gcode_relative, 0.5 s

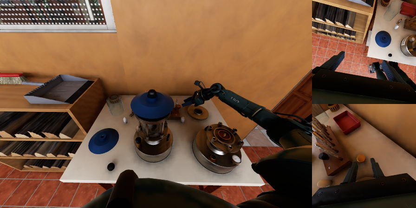R 594 -335 46, 47 55 -69, 76 -65 0, 39. L 320 379 291, 41 -11 -91, -26 -97 0, 110. Base. Camera 112 -20 490, 75 -18 -64, -23 -97 0

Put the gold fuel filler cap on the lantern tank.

T1 G91 G1 X6.8 Y25.8 Z-20.0 A-0.2 B-0.5 C-0.4 S38.5
